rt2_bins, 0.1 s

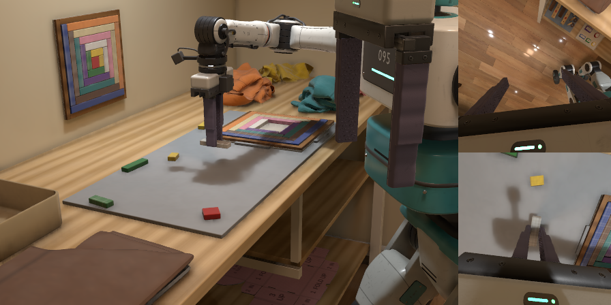R 414 -327 71, 0 0 -100, -60 -80 0, 20. L 369 450 301, 0 0 -100, 0 -100 0, 128. Base. Camera 620 998 507, -17 -93 -33, -98 19 -2

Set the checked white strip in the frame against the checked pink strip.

0 115 114 127 128 128 128 233 128 128 128 128 128 128 0 128 128 128
